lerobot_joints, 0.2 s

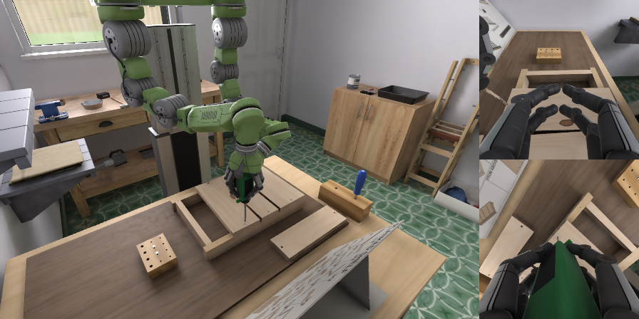R joints -18 4 60 42 53 -138 -150, 532 -47 218, -3 0 -100, -75 -66 3, 18, tips 21 -16 144, 18 18 146, -18 16 145, -18 -17 145. L joints -2 -19 37 78 94 -116 43, 407 -19 171, -5 -82 -58, -100 6 0, 2, tips 18 12 143, 18 -6 146, -18 -9 144, -18 8 144. Torso joints 842. Base. Camera 1025 -400 700, -71 48 -52, 57 82 -1
{"right_j1.pos": -18.3, "right_j2.pos": 4.1, "right_j3.pos": 60.1, "right_j4.pos": 42.2, "right_j5.pos": 52.9, "right_j6.pos": -138.1, "right_j7.pos": -150.2, "right_grip.pos": 14, "right_thumb_x.pos": 20.8, "right_thumb_y.pos": -15.7, "right_thumb_z.pos": 144.0, "right_index_x.pos": 18.4, "right_index_y.pos": 18.4, "right_index_z.pos": 145.6, "right_middle_x.pos": -18.4, "right_middle_y.pos": 16.2, "right_middle_z.pos": 145.4, "right_ring_x.pos": -18.4, "right_ring_y.pos": -16.8, "right_ring_z.pos": 145.2, "left_j1.pos": -2.0, "left_j2.pos": -19.1, "left_j3.pos": 37.0, "left_j4.pos": 78.2, "left_j5.pos": 94.0, "left_j6.pos": -116.4, "left_j7.pos": 43.1, "left_grip.pos": 2, "left_thumb_x.pos": 18.4, "left_thumb_y.pos": 12.0, "left_thumb_z.pos": 143.3, "left_index_x.pos": 18.4, "left_index_y.pos": -6.0, "left_index_z.pos": 145.5, "left_middle_x.pos": -18.4, "left_middle_y.pos": -8.8, "left_middle_z.pos": 144.2, "left_ring_x.pos": -18.4, "left_ring_y.pos": 8.2, "left_ring_z.pos": 144.1, "t1.pos": 842.0, "forward.pos": 0.0, "left.pos": 0.0, "turn_left.pos": 0.0}

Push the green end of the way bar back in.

{"right_j1.pos": -18.3, "right_j2.pos": 4.0, "right_j3.pos": 60.2, "right_j4.pos": 42.1, "right_j5.pos": 53.0, "right_j6.pos": -138.3, "right_j7.pos": -150.1, "right_grip.pos": 3, "right_thumb_x.pos": 18.5, "right_thumb_y.pos": 19.2, "right_thumb_z.pos": 120.5, "right_index_x.pos": 18.4, "right_index_y.pos": -34.7, "right_index_z.pos": 103.5, "right_middle_x.pos": -18.4, "right_middle_y.pos": -34.5, "right_middle_z.pos": 103.2, "right_ring_x.pos": -18.4, "right_ring_y.pos": 34.1, "right_ring_z.pos": 103.3, "left_j1.pos": -2.0, "left_j2.pos": -19.1, "left_j3.pos": 37.0, "left_j4.pos": 78.2, "left_j5.pos": 94.0, "left_j6.pos": -116.4, "left_j7.pos": 43.0, "left_grip.pos": 0, "left_thumb_x.pos": 18.4, "left_thumb_y.pos": -15.0, "left_thumb_z.pos": 128.3, "left_index_x.pos": 18.4, "left_index_y.pos": 29.0, "left_index_z.pos": 118.5, "left_middle_x.pos": -18.4, "left_middle_y.pos": 25.2, "left_middle_z.pos": 119.2, "left_ring_x.pos": -18.4, "left_ring_y.pos": -25.8, "left_ring_z.pos": 119.1, "t1.pos": 842.1, "forward.pos": 0.2, "left.pos": 0.1, "turn_left.pos": 0.0}
